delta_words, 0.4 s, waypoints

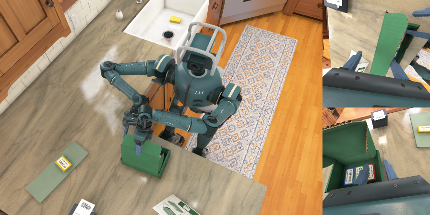R -200 1264 621, -29 59 -75, -93 0 36, 42. L -118 1157 519, -12 94 -32, 34 34 88, 79. Base. Camera 1402, -2 84 54, 100 2 0

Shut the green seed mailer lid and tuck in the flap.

R left 10 up 3 near 45 tipnear 7 tipleft 3 L near 1 B500500500
